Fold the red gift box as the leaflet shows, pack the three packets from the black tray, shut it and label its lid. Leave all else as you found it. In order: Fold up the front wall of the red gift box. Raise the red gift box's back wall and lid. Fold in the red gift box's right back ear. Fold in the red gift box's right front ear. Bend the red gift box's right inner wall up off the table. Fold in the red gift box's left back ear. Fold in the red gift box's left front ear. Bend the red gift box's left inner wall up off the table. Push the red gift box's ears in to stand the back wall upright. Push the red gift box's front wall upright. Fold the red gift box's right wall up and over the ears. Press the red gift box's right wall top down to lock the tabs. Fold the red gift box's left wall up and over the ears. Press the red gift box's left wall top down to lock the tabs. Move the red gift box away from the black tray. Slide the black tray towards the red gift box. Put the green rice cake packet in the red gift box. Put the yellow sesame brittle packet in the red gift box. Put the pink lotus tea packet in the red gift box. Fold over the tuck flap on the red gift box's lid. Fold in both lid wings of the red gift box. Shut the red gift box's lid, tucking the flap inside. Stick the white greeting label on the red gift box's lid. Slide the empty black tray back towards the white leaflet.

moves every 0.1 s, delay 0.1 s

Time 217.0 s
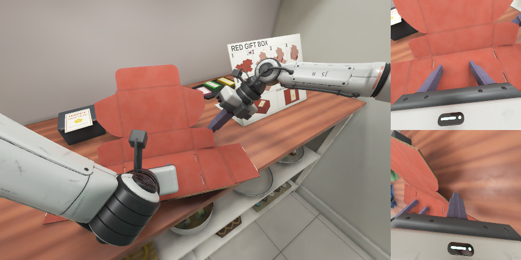C540 R504595357441581499578557527000e598529307 L464597321484570569597500523084e425493270

R505501482e513496490
R510501463e525495480
R507498458
R499495462
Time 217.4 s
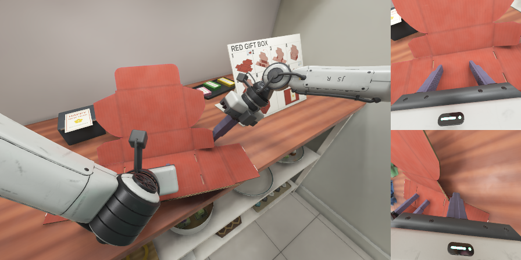C540 R507594347441581500578557527000e603528303 L464597321484570570597500522084e425493270

R485496465
R473498469
R465501480
R462504492e472488520
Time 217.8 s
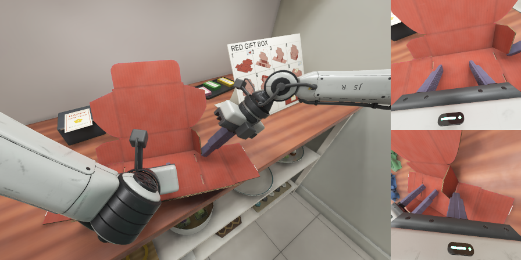C540 R499593332441581500578557527000e606527299 L464597322484570570597500523084e425494270

R463507507
R467508518
R480505515
R496501504
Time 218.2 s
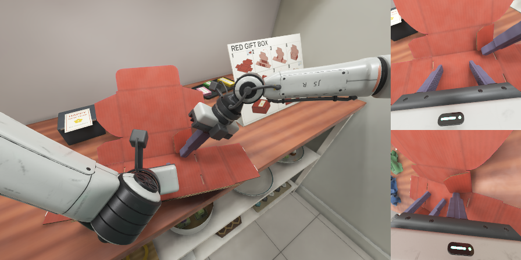C540 R484595335442581499578557527000e593523309 L464597322484570570597500523084e426494270

R519496491
R538493485
R547495498
R548498512499500499500e531509476
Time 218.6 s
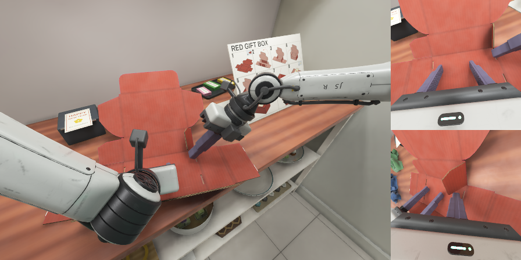C540 R495593332441581500578557527000e600525304 L464597322484570570597500523084e425494270

R542502500496501497500e526505477
R535503481494503495500
R532503472493503493500
R532504470493503493500
